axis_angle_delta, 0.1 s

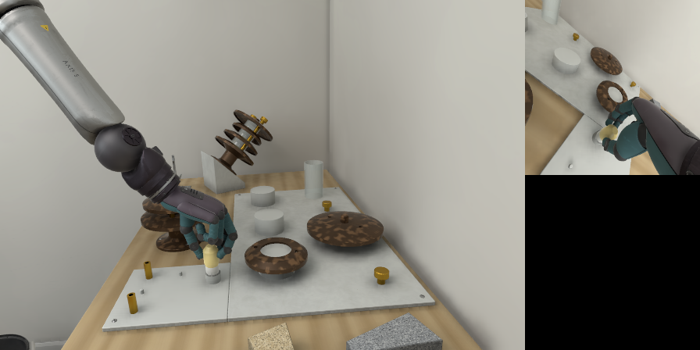R 577 223 889, 3 2 -100, 92 39 4, 20, tips 15 29 124, 25 63 125, 7 65 125, -10 40 60, -21 40 54. Base. Camera 853 -296 1197, -29 91 -28, 95 29 -5

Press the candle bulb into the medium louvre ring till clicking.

position: 0.0 0.0 1.9; gripper: 0.5; thumb: 0.2 1.6 -0.5; index: -0.1 -0.8 -0.2; middle: 0.0 -0.9 -0.3; ring: 0.0 0.1 -0.3; little: 0.0 0.1 -0.2
